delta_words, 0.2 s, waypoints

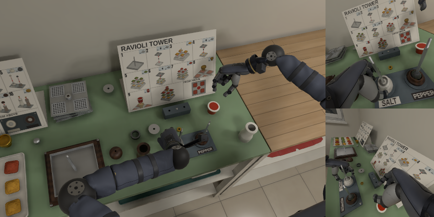R 281 808 580, -22 89 -39, -87 0 49, 16, tips 15 25 124, 15 69 126, 6 43 74, -10 40 66, -21 39 59. L 125 949 424, 30 94 17, 47 1 -88, 34, tips 15 -13 124, 15 -80 125, 6 -44 74, -10 -41 64, -21 -39 59. Base. Camera 1015, 6 85 52, 100 -7 0

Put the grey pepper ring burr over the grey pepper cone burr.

R right 0 close 1t500500500i500500500m500500500r500500500l500500500 L left 12 up 17 near 7 tipaway 0 close 1t500500500i500500500m500500500r500500502l500500500
